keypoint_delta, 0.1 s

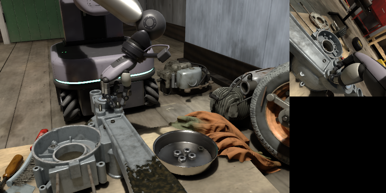R -76 256 568, 0 100 0, -94 0 -33, 4, tips 12 27 105, 13 51 106, 6 37 62, -8 34 55. Camera 465, -1 39 92, 100 4 0

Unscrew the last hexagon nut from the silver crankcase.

R500501500495500500504500502t501506497i501494497m500500498r500500498
